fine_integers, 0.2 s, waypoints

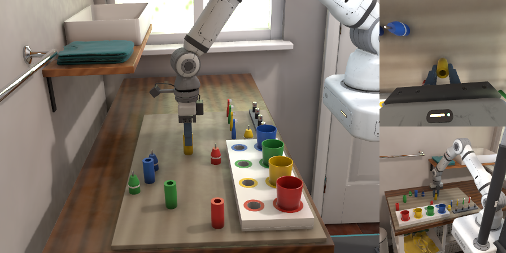R 616 128 58, 1 0 -100, -1 -100 0, 26. Base. Camera 606 1225 570, 0 -92 -40, -100 1 -4
61575,12818,5759,31394,-122,97,2557,0,0,0

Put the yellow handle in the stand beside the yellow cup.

61438,12949,6828,31393,-123,63,147,4,-3,3
